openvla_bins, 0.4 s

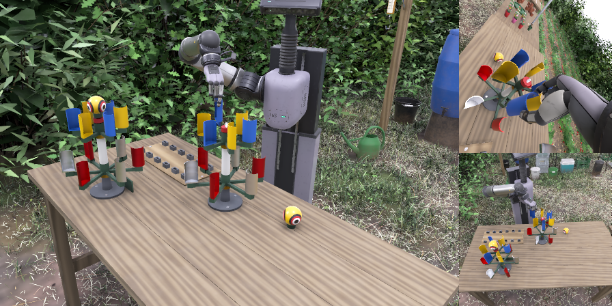R -39 -169 1236, -2 91 42, 20 41 -89, 24, tips 12 13 104, 12 63 105, 5 37 53, -9 35 47. Base. Camera 686, 2 -91 -41

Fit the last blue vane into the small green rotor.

131 132 126 128 128 128 29 128 128 128 128 128 128 128 128 128 128 128 128 128 128 128
